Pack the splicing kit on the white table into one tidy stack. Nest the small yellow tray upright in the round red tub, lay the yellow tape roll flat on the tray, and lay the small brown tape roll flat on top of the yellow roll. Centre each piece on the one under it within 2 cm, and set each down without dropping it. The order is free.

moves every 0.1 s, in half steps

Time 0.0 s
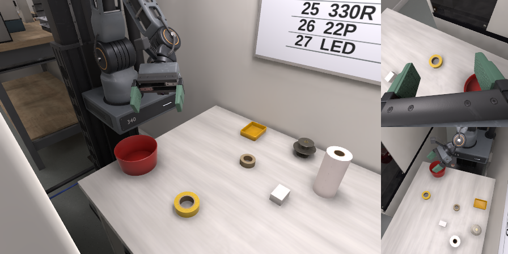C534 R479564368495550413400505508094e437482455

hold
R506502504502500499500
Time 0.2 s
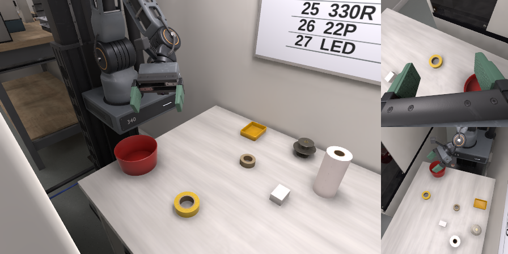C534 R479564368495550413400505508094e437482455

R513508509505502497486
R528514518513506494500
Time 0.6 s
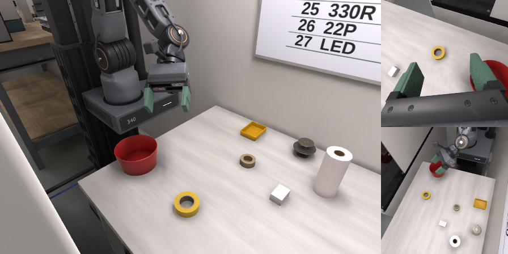C534 R486567373493559420401508514080e439482454

R566536542530512488500
R572538546534514487500
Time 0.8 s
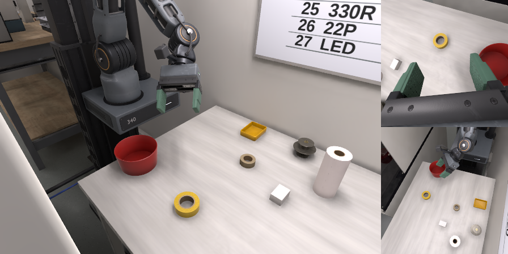C534 R493571378493568427402510520080e443483452

R575538547535514486500
R575536547535514484500
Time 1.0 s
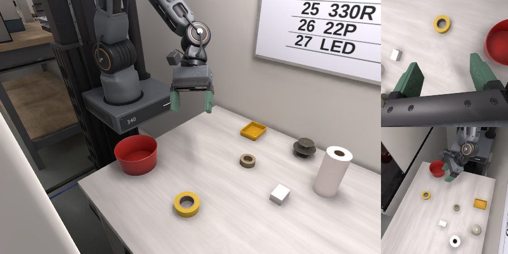C534 R501575383493577437404512526080e448484450

R572536546533514485500
R573536548534516487500
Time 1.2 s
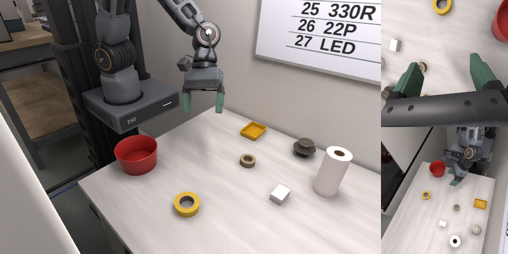C534 R507578386494582444406514531080e452485448

R573536548534516487500
R575536547535514486500
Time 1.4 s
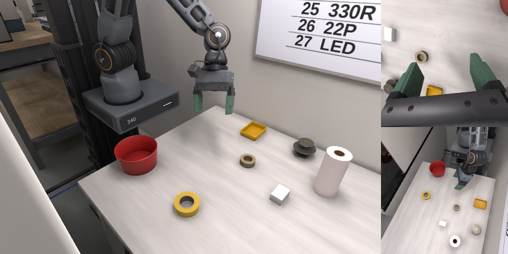C534 R517582393495590457409514540080e457487446

R575536547535514484500
R575536547535514484500
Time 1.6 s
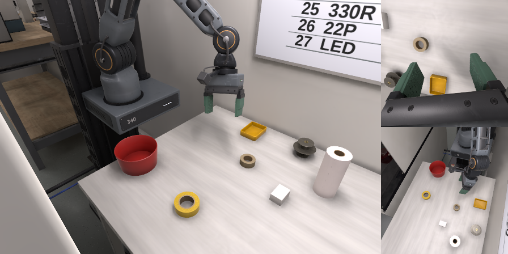C534 R522585396497594466411513544080e462490445

R575534549535516486500
R575534547534516487500
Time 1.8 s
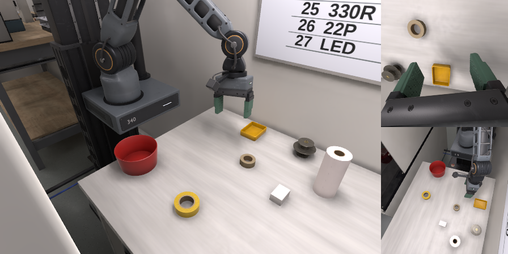C534 R532590403501598481416511552080e467493443

R575534547533514485500
R572536546533514485500
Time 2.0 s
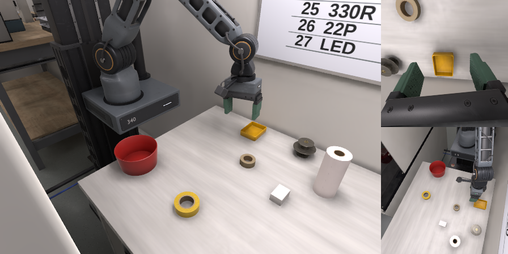C534 R538593407504599490418509556080e472496441

R568538543535516484500
R556540536534514487500
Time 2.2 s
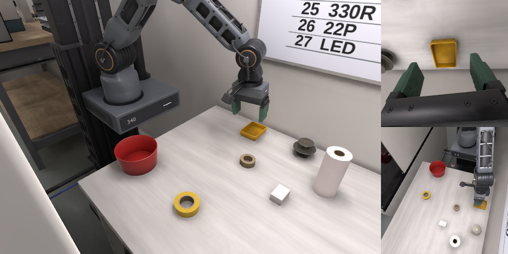C534 R547598413511599504423505563080e477500440

R541542527529512487500
R525540517522510490500
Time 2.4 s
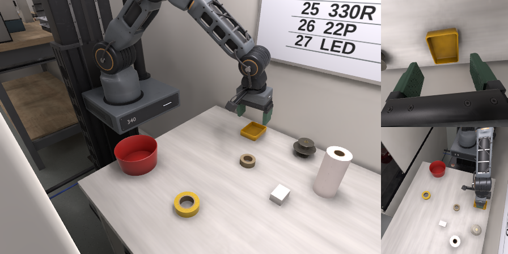C534 R551602415515598514425502566080e480504438

R513532509516508492500
R504520505509504496500
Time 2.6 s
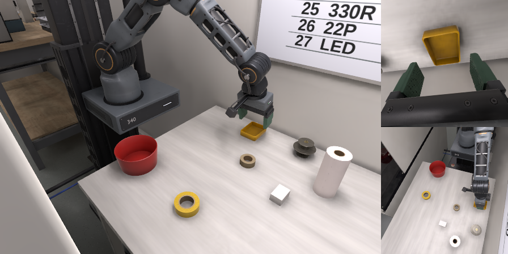C534 R552605416517597518427500568080e482506436

R500508500504502498500
hold
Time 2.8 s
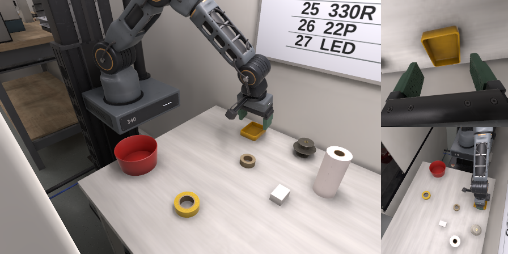C534 R552605416518597519427500568080e482507436

hold
R500502500
R501510502
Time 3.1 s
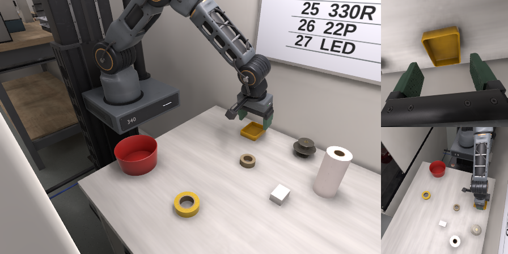C534 R552605416518597519427500568080e482507436

R504520505
R504532505
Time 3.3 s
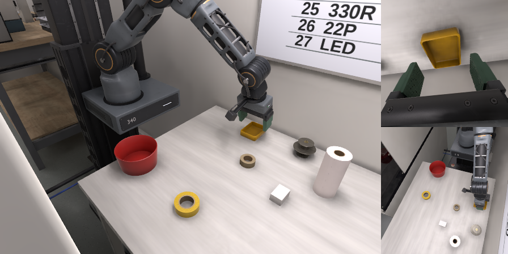C534 R553607416518597519427500568080e483508436

R504538505
R502536504
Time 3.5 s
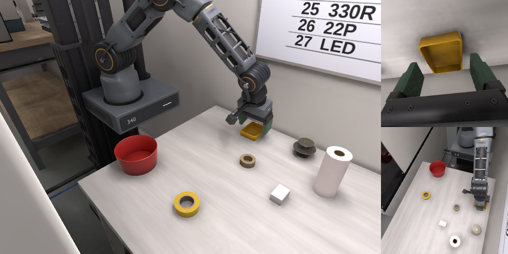C534 R553611417518597519427500568080e485510435

R501526502
R500514500
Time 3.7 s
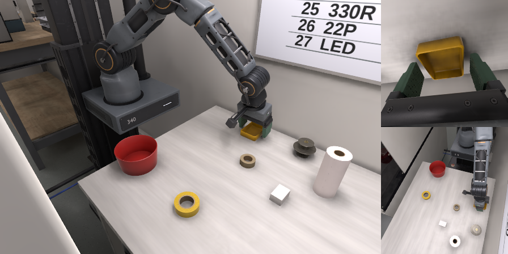C534 R553615417518597519427500568080e486511435

hold
hold
R499500498500500500476
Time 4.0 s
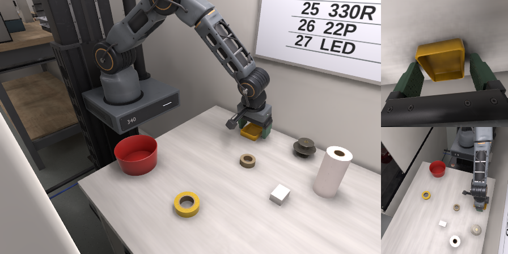C534 R553615417518597519427500568080e486512435

hold
R500500500
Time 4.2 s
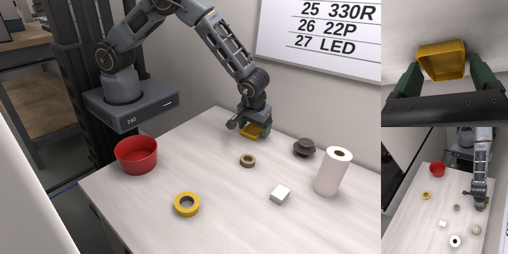C534 R553615417518597519427500568080e486512435

hold
hold
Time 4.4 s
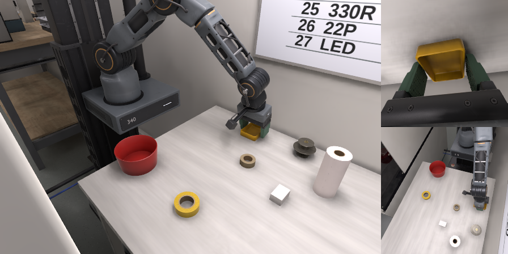C534 R553615417518597519427500568063e486512435

hold
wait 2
R500498500
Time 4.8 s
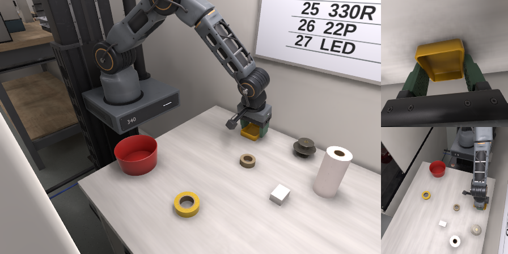C534 R553615417518597519427500568059e486512435

R499486498
R495470498
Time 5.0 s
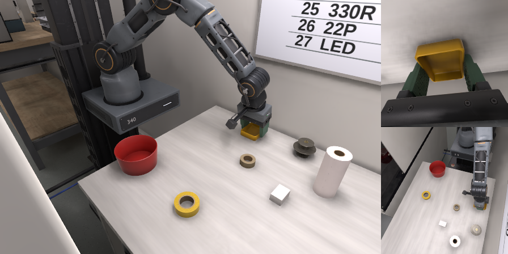C534 R553614417518597519427500568059e486511435

R479452492
R458442486500502500500
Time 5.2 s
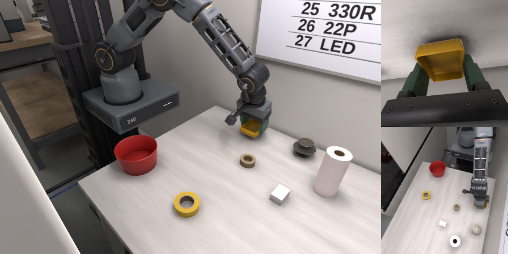C534 R553611417518597519427500568059e483508435

R431452475
R407472466500504500500
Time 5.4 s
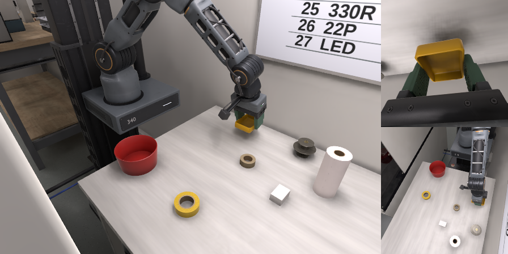C534 R545604414518597518428501569059e478503436

R395484463
R395486463501504502500
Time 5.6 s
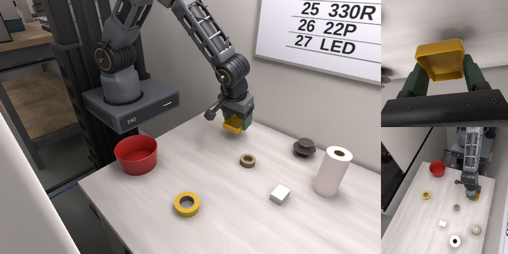C534 R534602410519596518429501570059e471498435

R395488463501504502500
R394488461501504502500
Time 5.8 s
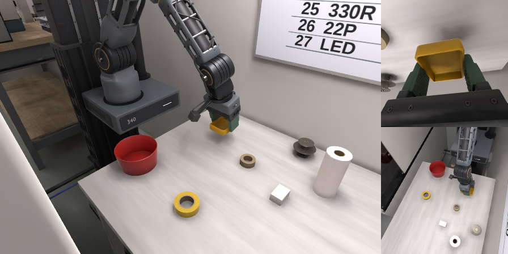C534 R526601407519597518430500571059e465495434

R394486461500504500500
R395486463500504500500
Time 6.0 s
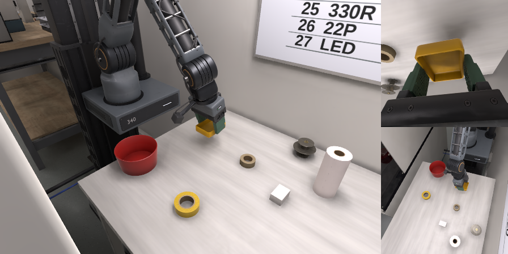C534 R512600402519596518431500572059e459492434

R395488463500504500500
R394488461499504503500
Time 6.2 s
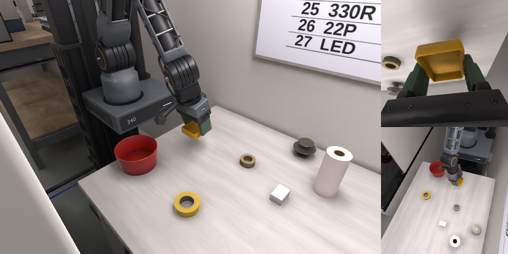C534 R504599399520596518432500573059e453490434

R394486461499504503500
R394486461501504502500
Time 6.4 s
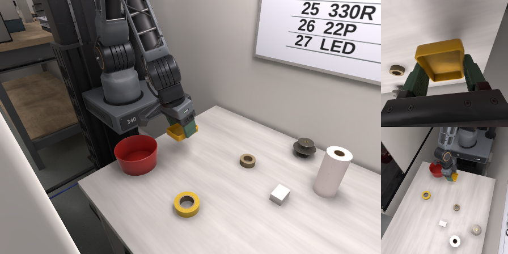C534 R493597395520597517433500574059e448488435

R394486461500504500500
R394488461500504500500
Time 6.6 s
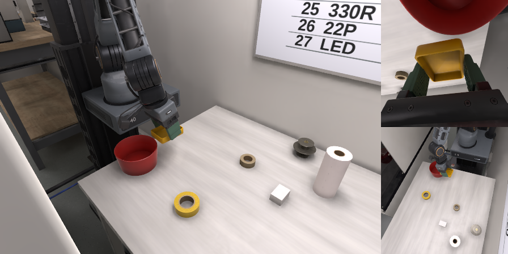C534 R482596391520596517434500575059e443487435

R403494466
R417500468501502502500
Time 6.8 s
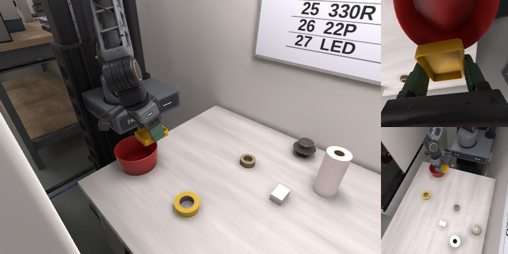C534 R469595387521596517435501576059e439486434

R440508475499502503500
R462512484
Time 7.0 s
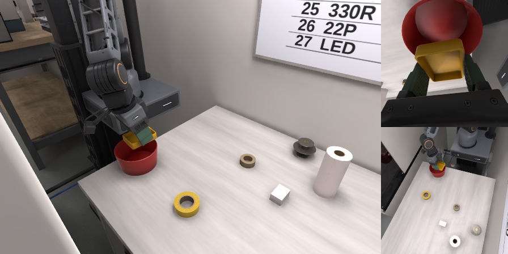C534 R463595384520596517436500577059e437487433

R481510493
hold
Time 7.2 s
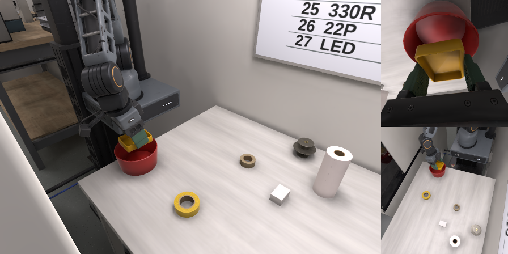C534 R459596383520597516436500577059e437487432

R499500498
hold
hold
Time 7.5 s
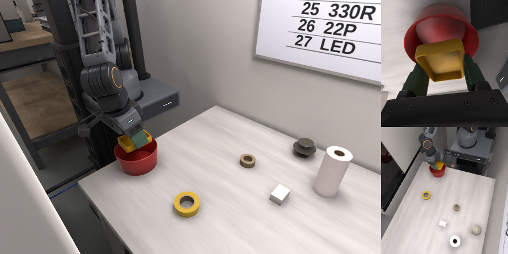C534 R459596383520597516436500577059e437487432

R499510498
R499522498
